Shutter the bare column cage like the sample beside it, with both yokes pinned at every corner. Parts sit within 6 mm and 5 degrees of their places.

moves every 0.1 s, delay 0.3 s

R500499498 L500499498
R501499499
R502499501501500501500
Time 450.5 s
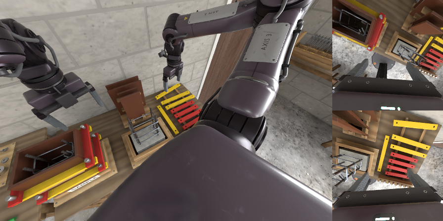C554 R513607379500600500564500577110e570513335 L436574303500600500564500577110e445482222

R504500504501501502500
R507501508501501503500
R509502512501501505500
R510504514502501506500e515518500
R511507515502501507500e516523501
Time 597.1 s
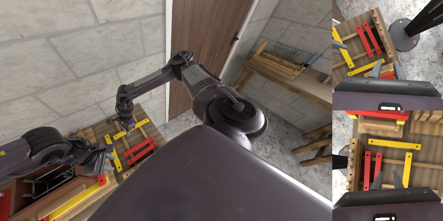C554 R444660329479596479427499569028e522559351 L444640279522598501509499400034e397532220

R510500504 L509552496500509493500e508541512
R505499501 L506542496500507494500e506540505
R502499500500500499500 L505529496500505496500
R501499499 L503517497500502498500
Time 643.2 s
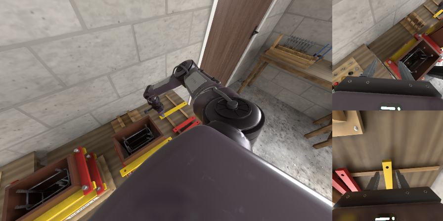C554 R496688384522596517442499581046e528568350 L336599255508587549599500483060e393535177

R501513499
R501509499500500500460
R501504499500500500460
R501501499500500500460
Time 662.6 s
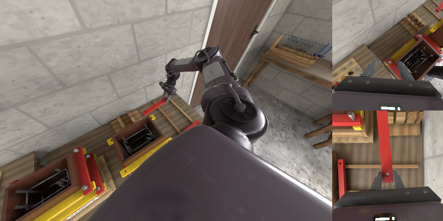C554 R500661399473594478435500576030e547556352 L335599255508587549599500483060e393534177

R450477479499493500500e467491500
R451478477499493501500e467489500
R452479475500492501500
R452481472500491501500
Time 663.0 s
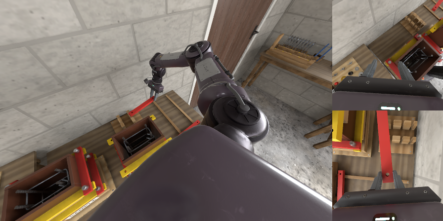C554 R477650392475594475428500570030e537551353 L336598255508587549599500483060e393534177

R454483469500490500500
R456483467500489500500
R457485465499488501500
R458487463499487501500
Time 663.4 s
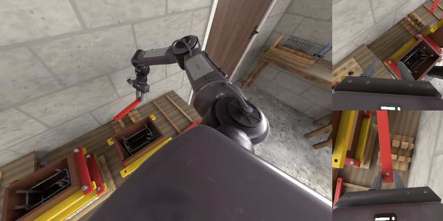C554 R455642381478593472420500560030e525547352 L336599255508587549599500483060e393534177

R460488460500486500500
R463490457500484500500
R467493453500482500500
R472495451500479501500
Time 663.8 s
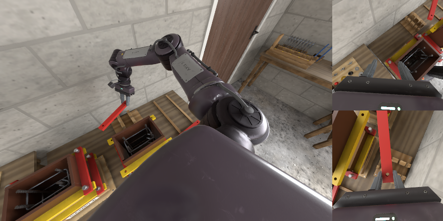C554 R436636366484593468410499543030e510545348 L336599255508587549599500483060e393534177

R481498450500477501500
R489501451499476500500e470496476
R498504454499475500500e476494477
R504505458500476500500
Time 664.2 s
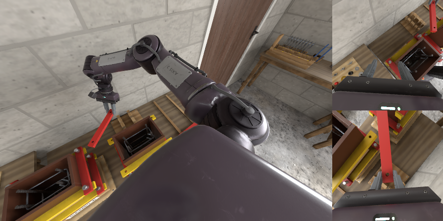C554 R421634345494593465401499515030e494543340 L336599255508587549599500483060e393534177

R508505463500478500500
R511506466499479500500
R514506470499480500500
R515506473500481500500
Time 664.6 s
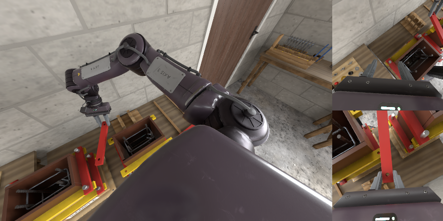C553 R420636326508593465403500478030e485539332 L336599255508587549599500483060e393534177

R512505479500486500500
R510503485500490500500
R508502490499493500500
R506501494499495500500
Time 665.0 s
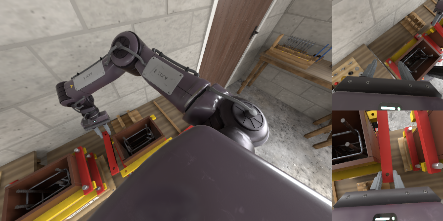C553 R424639313518593469413500450030e482537328 L336599255508587549599500483060e393534177

R504500497500498500500
hold
hold
hold
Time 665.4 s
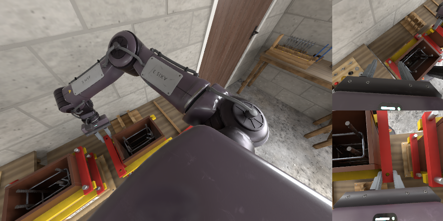C553 R427640309521593470419500442030e481536327 L336599255508587549599500483060e393534177

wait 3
R503499500
R504499501
hold
R502499500
hold
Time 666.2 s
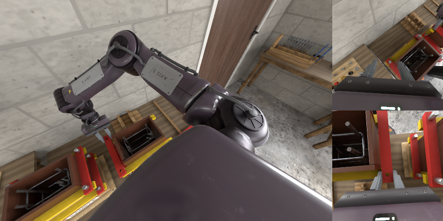C553 R427640309521593471419500442030e481536327 L336599255508587549599500483060e393534177

R502500500
R504502501
R506504502
R507505502
R507505502
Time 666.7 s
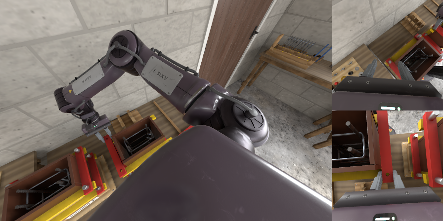C553 R427640309521593471419500442030e482536327 L336599255508587549599500483060e393534177

R505505501e498509500
R504504501e498512500
R503502500
hold
